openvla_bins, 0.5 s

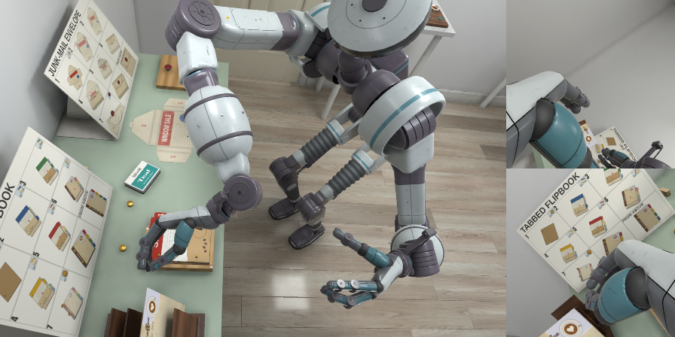R -209 222 797, -36 91 -20, -88 -26 40, 6, tips 26 69 145, 30 97 155, 6 93 155. L 187 206 805, -93 -38 -1, 27 -67 69, 119, tips 21 13 152, 30 -130 154, 6 -130 154. Base. Camera 1773, 15 -57 -81

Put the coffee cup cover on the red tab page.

130 155 117 127 127 125 14 128 128 128 128 128 128 128 128 128 128 128 128 128 128 128 255 128 128 128 128 128 128 128 128 128 128 128 128
